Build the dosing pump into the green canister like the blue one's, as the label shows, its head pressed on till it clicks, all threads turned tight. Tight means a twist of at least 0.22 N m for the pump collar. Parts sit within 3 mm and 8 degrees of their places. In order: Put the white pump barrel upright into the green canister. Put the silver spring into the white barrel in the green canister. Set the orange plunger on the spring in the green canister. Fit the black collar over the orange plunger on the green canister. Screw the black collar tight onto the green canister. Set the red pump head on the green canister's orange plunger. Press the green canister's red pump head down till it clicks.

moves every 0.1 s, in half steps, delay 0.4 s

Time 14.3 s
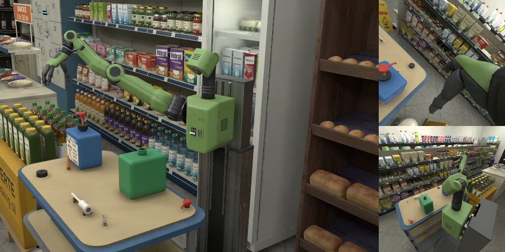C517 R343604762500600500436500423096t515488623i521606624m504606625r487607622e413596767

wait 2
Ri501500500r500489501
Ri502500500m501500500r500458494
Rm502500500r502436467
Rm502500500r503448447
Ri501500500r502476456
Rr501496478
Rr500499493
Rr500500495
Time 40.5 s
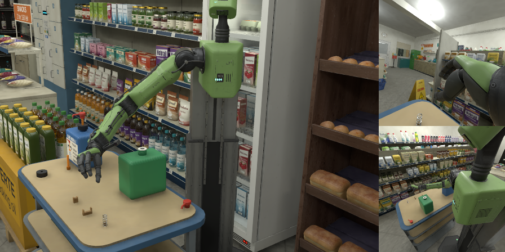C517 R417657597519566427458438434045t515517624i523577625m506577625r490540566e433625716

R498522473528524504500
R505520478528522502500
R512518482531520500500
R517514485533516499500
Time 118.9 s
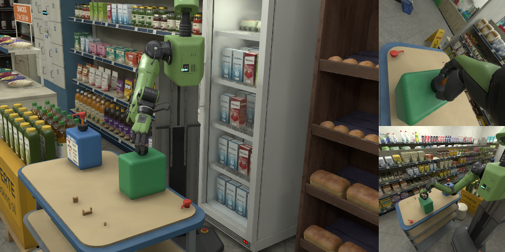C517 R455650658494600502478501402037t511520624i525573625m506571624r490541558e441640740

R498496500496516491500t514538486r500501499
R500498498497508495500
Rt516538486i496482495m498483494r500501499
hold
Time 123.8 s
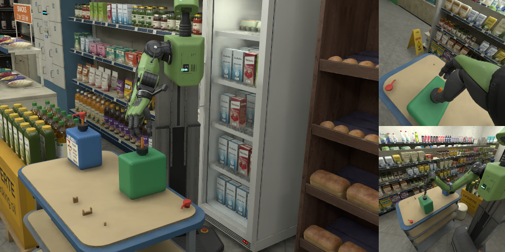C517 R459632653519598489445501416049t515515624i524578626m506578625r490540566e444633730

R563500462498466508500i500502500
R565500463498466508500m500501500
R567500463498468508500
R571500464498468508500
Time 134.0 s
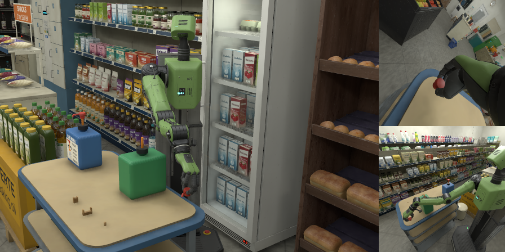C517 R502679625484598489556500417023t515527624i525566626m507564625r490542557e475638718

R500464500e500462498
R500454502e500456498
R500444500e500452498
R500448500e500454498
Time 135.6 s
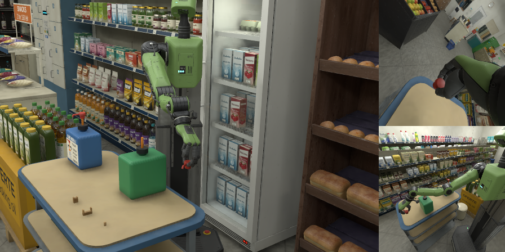C517 R502649625484598489556500417023t515527624i524566626m506564625r490543556e475608718

hold
R478486506500506498500
R451472510502514498500
R426464519503520497500
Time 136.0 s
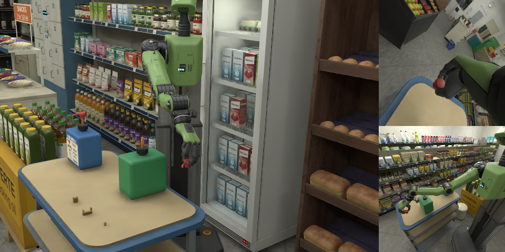C517 R502649625484598489556500417023t515527624i524566626m506564625r490543556e475608718

R415456527501524496500
R411452536498524498500
R412450541498524500500
R416454548500524500500
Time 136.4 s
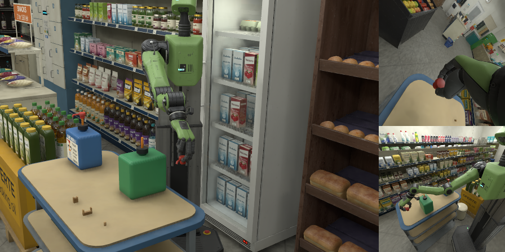C517 R493644627485598492548500412023t515527624i524566626m506564625r490543555e471613720

R420454557500522500500
R425456564498522502500
R430460569498522502500
R443472568500518502500
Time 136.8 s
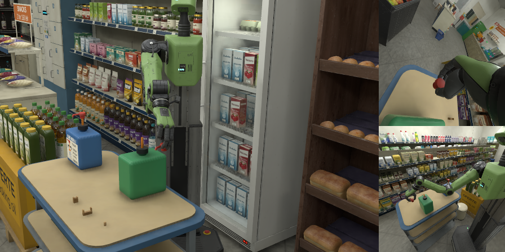C517 R475634636485599493531498405023t515527624i524566626m506564625r490543555e461621724

R455486560502514502500
R468508542506512501500
R483522523510508500500
R494518509
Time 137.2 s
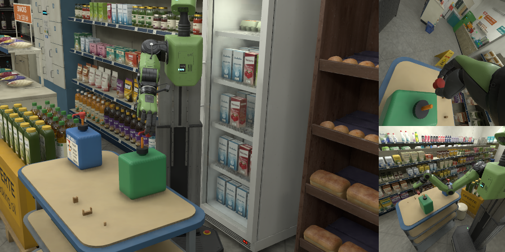C517 R460626650484598493517496402023t515527624i524566626m506564625r490543555e452628729

R498506502
hold
hold
R500500500
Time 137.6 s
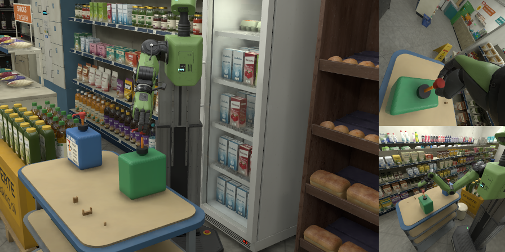C517 R456628657483599498511500401023t515527624i524566626m506564625r490543555e448631732

hold
R500502500500504498500
R498504500501510494500
R498508500500514492500
R498508500499510494500
R500508500
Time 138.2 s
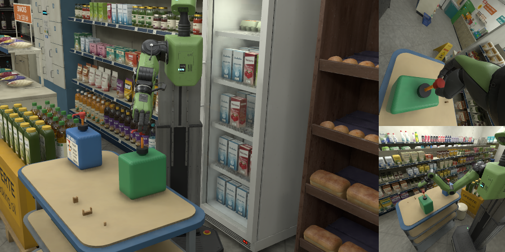C517 R456628657483599499511500401023t515527624i524566626m506564625r490543555e448631732

R500510500
R502510500
R500508500
R500508500
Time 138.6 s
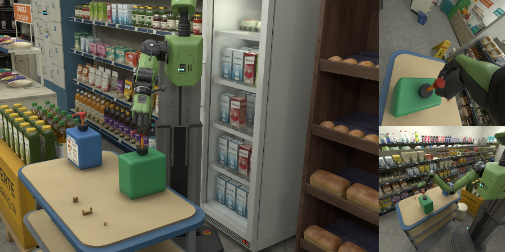C517 R455630657488599500503500400023t515527624i524566626m506564625r490543555e448632733

R500510502
hold
R500506500
hold
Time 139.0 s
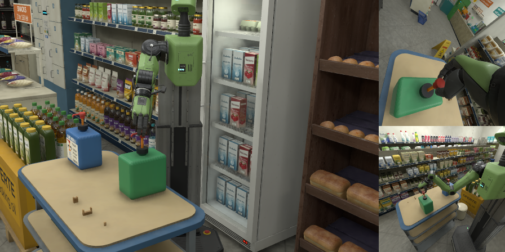C517 R455632657488599500503500400023t515527624i524566626m506564625r490543555e447633734

hold
Rt504532488i497481493m499485493
R501504504t505539483i497477491m499482491
R503506507t506540481i497476490m499481490
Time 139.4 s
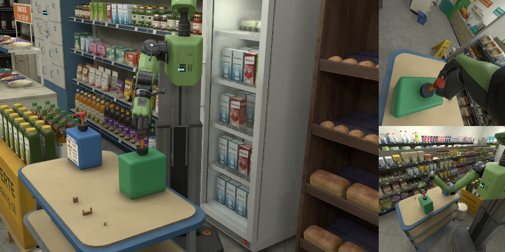C517 R455633657488599499503500400023t515527624i524566626m506564625r490543555e447633734

R501508506t506541481
R501512506m499482491
R501516504
R502518502
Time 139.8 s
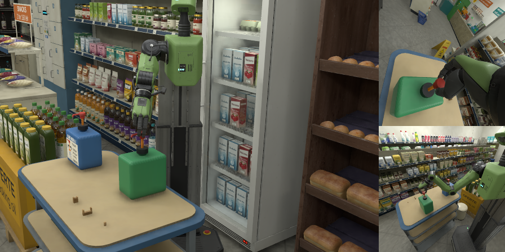C517 R456633657488599499503500400022t515527624i525565625m506563624r490543555e447633735

R500522502
R502522502
R502524502
R502526500t507542480i495481493m498483494
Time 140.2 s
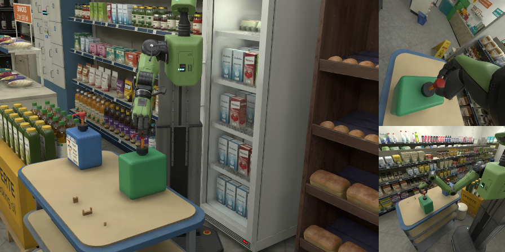C517 R456634658488599499503499400022t515527624i525564625m507563624r490543555e447634736

R502530498
R502532498t506542480i496482493m499483493
R502536498
R500540498
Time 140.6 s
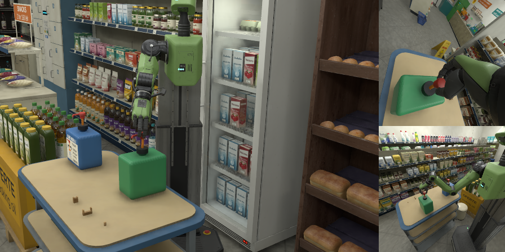C517 R455635658488599498503498400020t515527624i525562624m506563623r490543555e447635736

hold
hold
R503538497
Rt506534483i496477491m500485495
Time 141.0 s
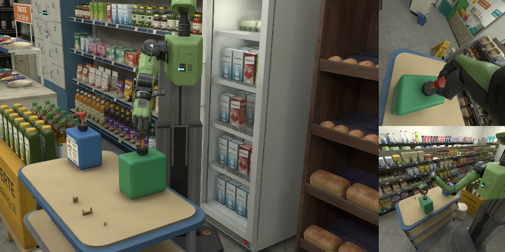C517 R455635659488599497504497400020t515528624i524562624m505563622r490543555e447635737

Ri496475490m500490497
Rt505525489i497481493m500493497
R502508502502500500500t501509497i497494498m499498498
R502498502t501499500i494505501m499501499
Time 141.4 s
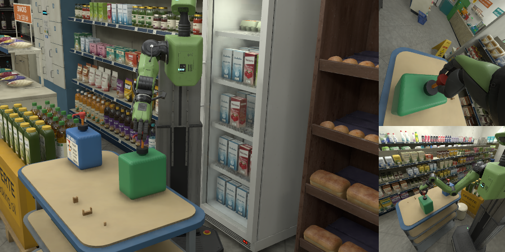C517 R456638658488599499503499400008t513537622i524563625m506555621r490543555e447636738

R500498502t501497500i497503500m500502499
Rt500496500i499503500m500503500
R502498498t500496500i499504499m500505500
R505498497t501485502i500513500m501518503r500498504
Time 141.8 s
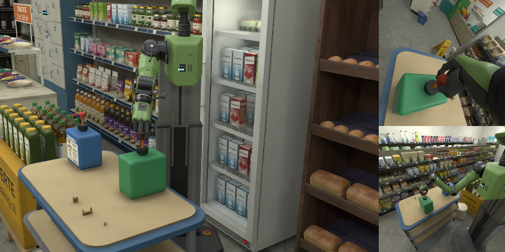C517 R456638659488599499503500400009t513536622i527564625m505556621r490543555e447636738

R503492495498502498500t501480502i498517500m501528504r500499505
R503486495499506496500t502482502i498512500m501524503r500500507
R501482496501508494500i498505500m501510502r500499506
R500484498501508494500r500499505
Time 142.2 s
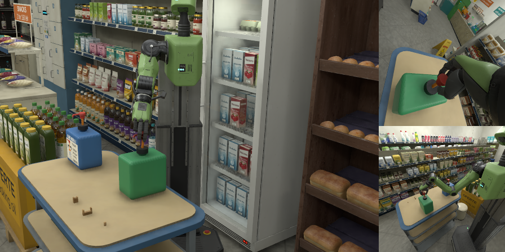C517 R456638659488599499504500400022t513530622i526570625m505563621r490543556e447636738

R500484498501508496500m500497500
R500486498501506496500t500499500m500498500r500499502
R500492498500504498500
hold
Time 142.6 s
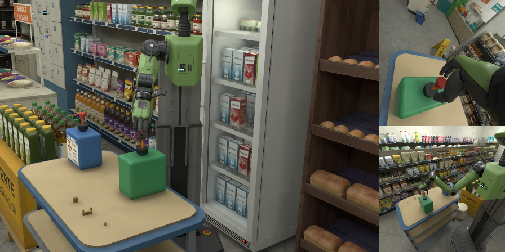C517 R456635658492600500498500400056t515512624i524582625m507584625r490541564e448634735

hold
Rt500504500i500496500m500496500
Rt500505500i500495500m500495500
Rt500505500i500495500m500495500
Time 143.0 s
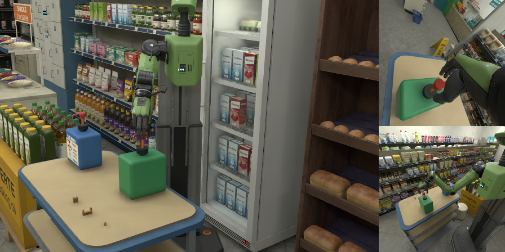C517 R456633657494600501495500400056t515511624i524582625m507582625r490540566e448633734

Rt500504500i500495500m500495500
Rt500504500i500496500m500495500
Rt500504500i500496500m500495500
Rt500504500i500496500m500495500
Rt500504500i500496500m500495500
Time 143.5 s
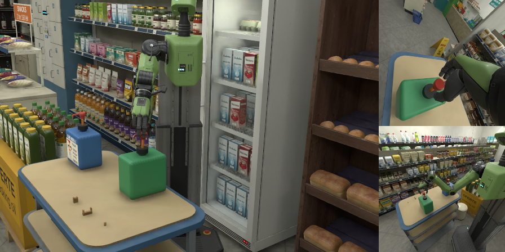C517 R456633657494600501495500400045t515516624i524577625m507576625r490540566e448633734

Rt500504500i500496500m500495500
Rt500504500i500496500m500495500
Rt500504500i500496500m500501500
Rt500499500i500496500
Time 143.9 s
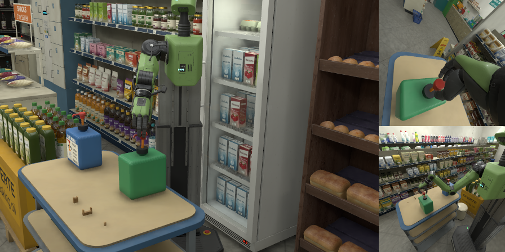C517 R456633657494600501495500400036t515520624i524572625m507571625r490540566e448633734

Ri500496500
Ri500496500
Rt500507499i500498499m500496499
Rt501516496i499495498m499492497r500500497
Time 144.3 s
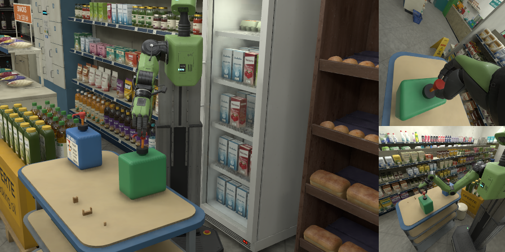C517 R456633657494600501495500400029t515524624i524567625m507569626r490540566e448633734

Rt501515497m499493498
Rt501513497i499493498r500500497
Rt501515496i499491497m500494498r500500497
Rt501517495i499490497m500493497r500500497
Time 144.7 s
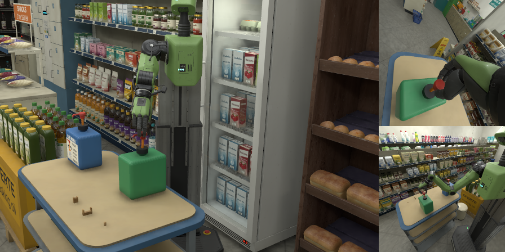C517 R456633657494600501495500400027t515525624i524565625m506568625r490540566e448633734

hold
Rt502521494i498488497m500492498r500501497
R499500504t503529490i498484495m499488496
Rt503530489i498483494r500501497
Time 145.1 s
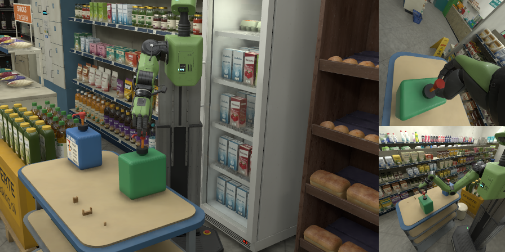C517 R456633657494600501495500400024t515526624i524565625m506566624r490540561e448633734

R499502504t504532488i497481493m499486494
Rt504532487i497480493m500485494r500501498
R500506502t504533487m500484494
R500510502t505537484i497478492m500483493r500501499
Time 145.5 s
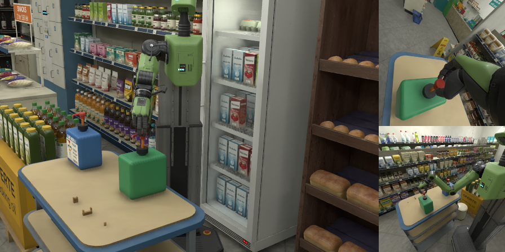C517 R456633658494600500495500400023t515528624i524565625m506566624r490541558e447633734

R500516500t506541480i496476491m499481492r500501499
R500520500t506543478i496475490m499481491
R500524500
R498528500
